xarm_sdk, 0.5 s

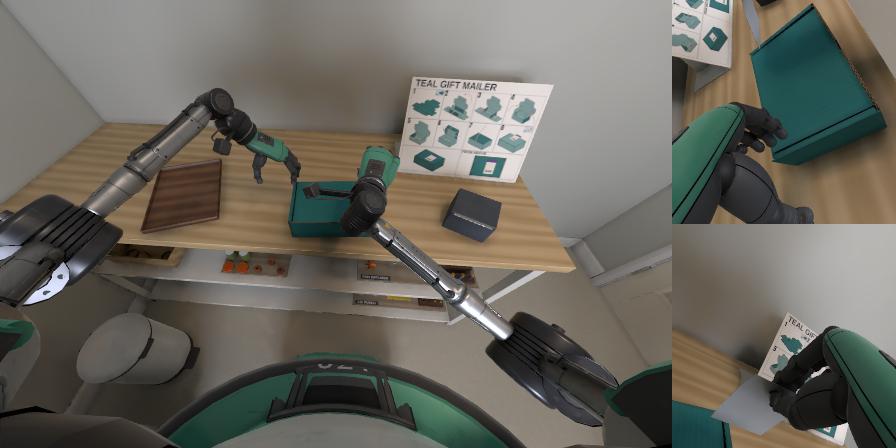R 540 -66 195, 63 -16 -76, 73 -21 65, 0, tips 15 41 124, 22 51 126, 5 53 125, -12 46 120, -27 49 110. L 566 190 134, 2 12 -99, -20 97 11, 74, tips 15 -2 124, 21 -92 125, 4 -91 125, -13 -92 122, -28 -93 108. Base. Head 2 50. Camera 102 4 561, 60 3 -80, 4 -100 0
right.set_servo_cartesian([539.6, -65.5, 195.0, 139.2, -1.0, 74.7])
right.set_gripper_position(0)
right.move_thumb(15.0, 40.8, 123.8)
right.move_index(21.7, 50.7, 125.7)
right.move_middle(4.7, 53.4, 124.6)
right.move_ring(-12.3, 45.9, 120.5)
right.move_little(-27.3, 49.3, 109.6)
left.set_servo_cartesian([566.1, 190.3, 133.8, 173.4, 2.4, -168.4])
left.set_gripper_position(659)
left.move_thumb(14.7, -1.9, 124.0)
left.move_index(21.2, -91.6, 125.1)
left.move_middle(3.9, -91.3, 125.1)
left.move_ring(-12.6, -92.4, 121.7)
left.move_little(-27.7, -93.2, 107.5)
base.move(0.0, 0.0, 0.0)
head.move(2.5, 50.0)

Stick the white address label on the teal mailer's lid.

right.set_servo_cartesian([543.3, 10.1, 144.1, 128.7, -0.4, 93.5])
right.move_thumb(15.9, 51.1, 120.4)
right.move_index(20.2, 41.6, 121.5)
right.move_middle(4.0, 50.3, 123.3)
right.move_ring(-12.2, 45.7, 120.4)
left.set_servo_cartesian([567.6, 150.1, 128.5, 173.4, 2.5, -165.6])
left.set_gripper_position(656)
left.move_thumb(14.6, -2.1, 124.0)
left.move_index(21.7, -91.4, 125.8)
left.move_middle(3.9, -91.5, 125.1)
left.move_ring(-12.6, -92.5, 121.7)
base.move(0.1, 0.1, 0.0)
